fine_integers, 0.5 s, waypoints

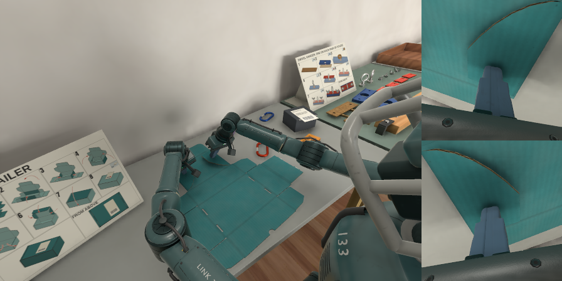R 698 -75 27, 40 21 -89, -4 98 21, 0. L 700 74 23, 41 -21 -89, 6 98 -21, 0. Base. Camera 81 313 633, 69 -43 -59, -59 -80 -10
69751,-7475,2705,54,27097,2994,0,69999,7406,2317,180,27008,-2998,0,0,0,0

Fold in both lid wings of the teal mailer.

69867,-7590,2474,57,27131,2980,0,70000,7534,2573,203,27065,-3031,0,-9,-3,-1
